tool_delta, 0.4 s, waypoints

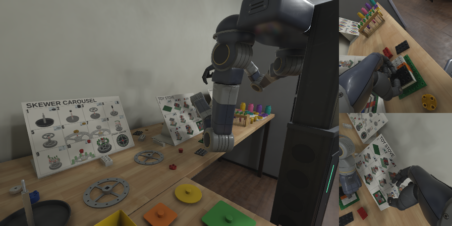R 265 19 1038, 0 100 0, -98 0 18, 38, tips 15 20 125, 24 73 126, 6 73 126, -10 40 66, -22 39 59. L 244 315 912, 0 100 0, -70 0 -71, 7, tips 18 -30 106, 18 -60 108, 6 -44 74, -10 -40 66, -21 -39 60. Base. Camera 373, 1 21 98, 100 -2 0

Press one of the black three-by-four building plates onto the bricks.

R500500500500500500501t500500500i500500500m500500500r500501499l501500499 L500500503500500500493t500494500i501508500m500500500r500500500l500500500
